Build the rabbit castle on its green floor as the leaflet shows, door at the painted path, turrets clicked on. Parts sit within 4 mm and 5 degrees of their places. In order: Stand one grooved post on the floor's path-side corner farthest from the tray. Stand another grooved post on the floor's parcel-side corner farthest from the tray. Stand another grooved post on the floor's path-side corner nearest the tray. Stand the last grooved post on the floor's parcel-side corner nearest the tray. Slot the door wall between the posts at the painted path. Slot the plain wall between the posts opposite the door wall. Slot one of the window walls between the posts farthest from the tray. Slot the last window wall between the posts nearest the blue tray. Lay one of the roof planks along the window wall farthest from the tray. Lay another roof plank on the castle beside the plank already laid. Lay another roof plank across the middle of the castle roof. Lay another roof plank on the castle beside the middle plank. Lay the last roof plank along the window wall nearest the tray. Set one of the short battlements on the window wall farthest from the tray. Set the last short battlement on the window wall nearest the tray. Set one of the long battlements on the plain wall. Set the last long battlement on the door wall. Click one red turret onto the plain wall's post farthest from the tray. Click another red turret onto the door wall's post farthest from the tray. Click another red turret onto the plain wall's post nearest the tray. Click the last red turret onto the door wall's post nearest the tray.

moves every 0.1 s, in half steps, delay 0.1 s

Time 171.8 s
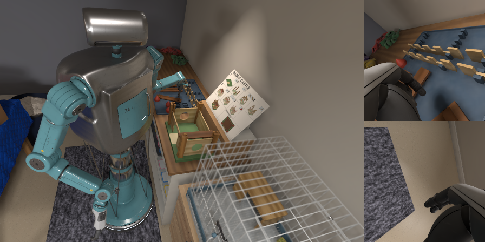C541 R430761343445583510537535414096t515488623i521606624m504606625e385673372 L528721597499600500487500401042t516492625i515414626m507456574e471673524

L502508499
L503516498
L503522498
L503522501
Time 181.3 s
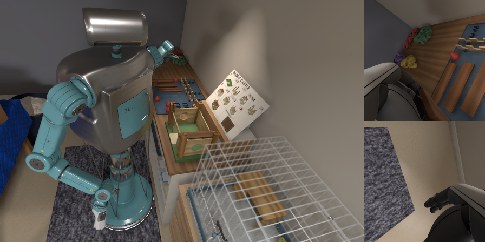C541 R430761343445583510537535414096t515488623i521606624m504606625e385674371 L493672609484599501493500400031t516486624i515424625m507456563e451657539

L556510534499490484500
L558510530501490483500
L561510526501490483500
L560510522501490483500
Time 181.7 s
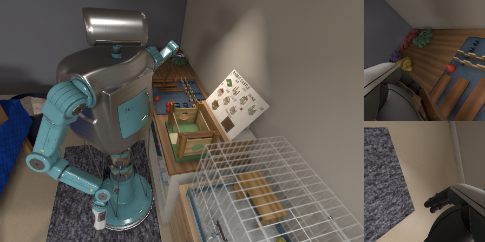C541 R430761343445583510537535414096t515488623i521606624m504606625e385674371 L505674616496600499500500400031t516486624i515424625m507456563e462657543

L563510518501490483500
L564512512504490483500
L564512508504490483500e536502501
L565510502504490483500
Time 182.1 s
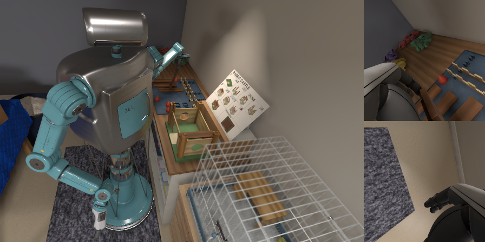C541 R430761343445583510537535414096t515488623i521606624m504606625e385674371 L520677620509600500508500400031t516486624i515424625m507456563e472657544

L564510498501490483500
L564512493501490483500
L564514489504492483500
L564514486505492485500
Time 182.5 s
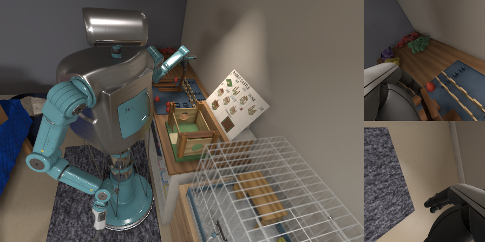C541 R430761343445583510537535414096t515488623i521606624m504606625e385673371 L534679620521598503516499401031t516486624i515424625m507456563e481658544

L562516486502490485500
L556518484503492486500
L552518485504492488500
L539514488503494489500
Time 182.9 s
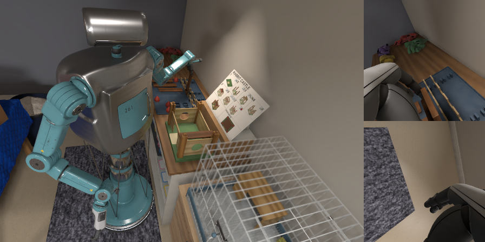C541 R430761343445583510537535414096t515488623i521606624m504606625e385673371 L548683617531595507522500402031t516486624i515424625m507456563e488661540

L525508491
L511506495501498497500
hold
L500500500
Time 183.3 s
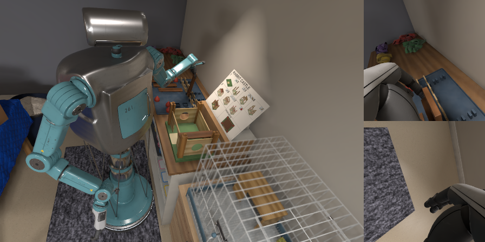C541 R430761343445583510537535414096t515488623i521606624m504606625e385673371 L554685615535593509525500403031t516486624i515424625m507456563e492662538

hold
hold
L497506499
L492516498499500498500
L482526494e477512493
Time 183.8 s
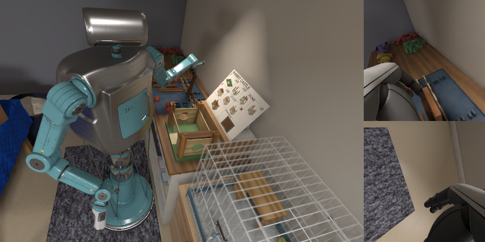C541 R430761343445583510537535414096t515488623i521606624m504606625e385673371 L554686615536593509525500403031t516486624i515424625m507456563e491662538

L471528492
L459524490502502499500
L449514487
L444508485
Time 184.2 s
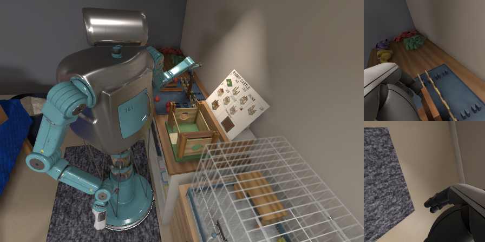C541 R430761343445583510537535414096t515488623i521606624m504606625e385674371 L548691613536593509525500403031t516486624i515424625m507456563e485666535

L442508486
L444510485
L444512485
L444512485498500501500
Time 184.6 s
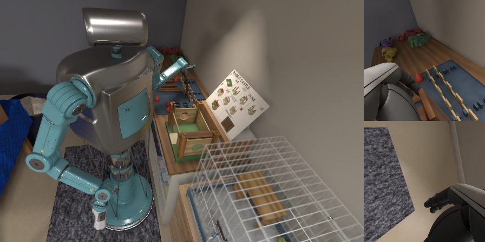C541 R430761343445583510537535414096t515488623i521606624m504606625e385674371 L536693610537592510524500403031t516486624i515424625m507456563e475670530

L444514485
L447518486498500504500
L449524487497500507500t500489498i501511498m500499500
L450526488498500508500t500489499
